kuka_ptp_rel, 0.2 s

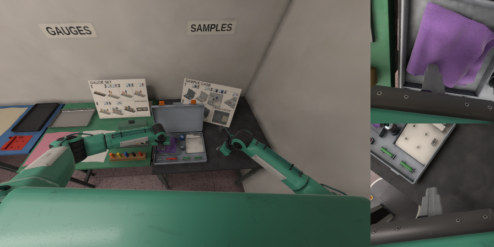R joints 13 43 -41 117 41 -75 -2, 462 -189 131, 23 27 -94, 77 -64 0, 0. L joints 48 34 -86 89 54 -71 65, 511 161 23, 0 0 -100, 8 -100 0, 0. Torso joints 815. Base. Camera 129 1 818, 60 2 -80, 2 -100 0

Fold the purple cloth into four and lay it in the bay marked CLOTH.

L: PTP_REL {A1 -0.14, A2 -0.32, A3 -0.04, A4 -0.38, A5 -0.13, A6 0.14, A7 0.01}
